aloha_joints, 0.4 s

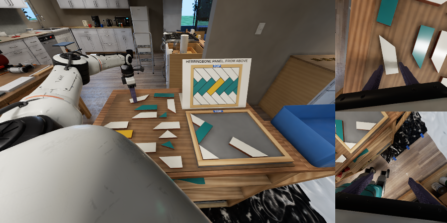R joints -7 138 40 121 -36 85 -131, 299 -222 308, 0 0 -100, 0 -100 0, 128. L joints 97 72 -115 46 104 -79 -48, 413 686 35, 0 0 -100, -34 -94 0, 58. Torso joints 398. Base. Head 46 42. Camera 128 60 494, 52 53 -67, 72 -70 0
[1.702, 1.264, -2.009, 0.811, 1.820, -1.372, -0.830, 0.46, -0.114, 2.402, 0.691, 2.110, -0.632, 1.484, -2.289, 1.00, 0.398, 0.000, 0.000, 0.000, 0.800, 0.733]

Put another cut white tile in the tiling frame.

[1.674, 1.259, -2.007, 0.803, 1.832, -1.354, -0.835, 0.14, -0.114, 2.402, 0.691, 2.110, -0.632, 1.484, -2.289, 1.00, 0.398, 0.000, 0.000, 0.000, 0.799, 0.733]
